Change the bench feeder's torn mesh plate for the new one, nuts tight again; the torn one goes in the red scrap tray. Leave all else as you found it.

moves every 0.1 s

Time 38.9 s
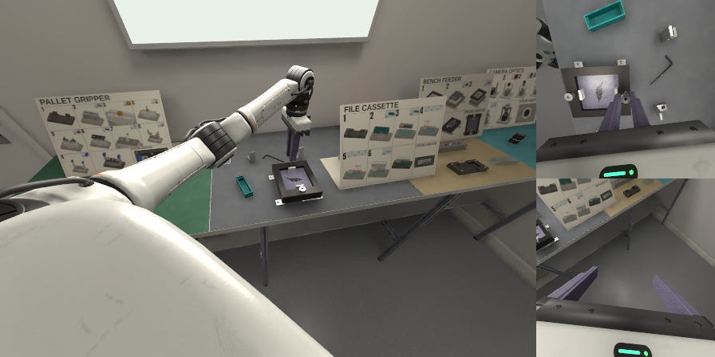C545 R602552234530583547580505440128e572502128 L520608384500600500472500596020e467560334 E536545

L495497498500513500500
L489494496500527500500
L479496493500539500500e472502506
L471498490499549500500e457496508
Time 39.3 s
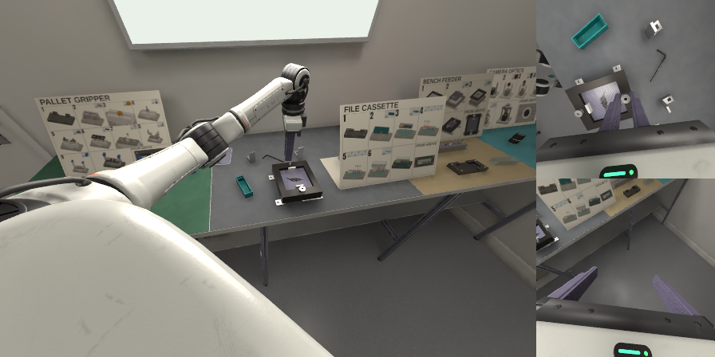C545 R602552234530583547580505440128e572502128 L515607382500600501508499600020e460561335 E536545

L467500488499553500500e450490508
L465501486499554500500
L465502486499554500500
L466504487499554501500
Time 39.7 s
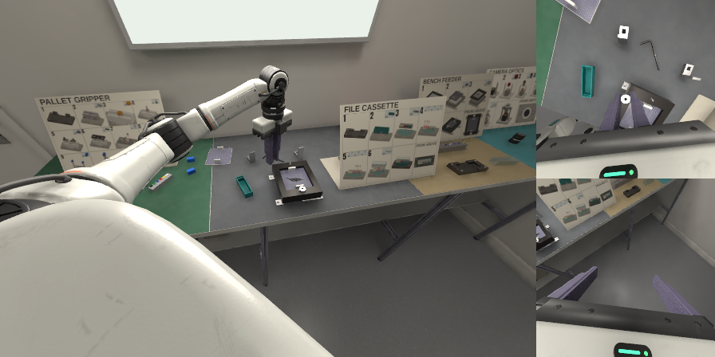C545 R602552234530583547580505441128e572502128 L500607377500600501579499562020e439558337 E536545

L471512490499554501500
L477520492499554500500
L486528495499554500500
L493533498500554500500
